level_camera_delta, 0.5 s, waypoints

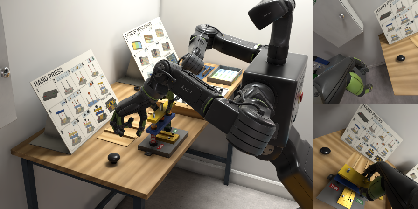R 35 687 1388, -1 100 -1, -90 -1 44, 30, tips 15 25 124, 24 70 125, 5 70 125, -10 43 56, -22 42 51. L -66 593 1049, -1 100 0, 100 1 -9, 36, tips 14 -21 124, 24 -72 125, 6 -72 126, -10 -40 66, -21 -39 60. Base. Camera 828, 1 43 90, 100 -2 0

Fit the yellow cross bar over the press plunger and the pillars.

R500502500500500500485t503528490i499486496m500485495r500500500l501499500 L500500500500500500499t500501500i500500500r500500500l500500500 B500500500
